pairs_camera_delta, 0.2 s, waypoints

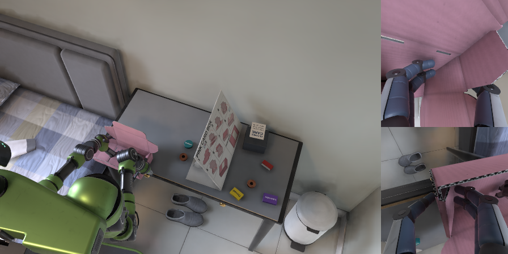R -249 219 1766, -11 22 97, -88 -47 1, 34, tips 0 -25 145, 12 27 147, -12 25 147. L -384 108 1836, 63 23 75, -11 -92 37, 39, tips 0 31 145, 12 -26 142, -12 -24 146. Base. Camera 1633, 1 -55 -84

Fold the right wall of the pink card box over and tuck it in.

R: position x=+1 y=+2 z=+3 rotation rx=-2.3 ry=+4.4 rz=-2.9 grip=-6 thumb thumb_x=+0 thumb_y=+4 thumb_z=-1 index index_x=+0 index_y=-4 index_z=-1 middle middle_x=+0 middle_y=-3 middle_z=+0 | L: position x=-6 y=+8 z=+12 rotation rx=+2.1 ry=-1.6 rz=+1.2 grip=-2 thumb thumb_x=+0 thumb_y=-4 thumb_z=-1 index index_x=+0 index_y=-3 index_z=+4 middle middle_x=+0 middle_y=-1 middle_z=+0 | base forward=+0 left=+0 turn_left=+0.0
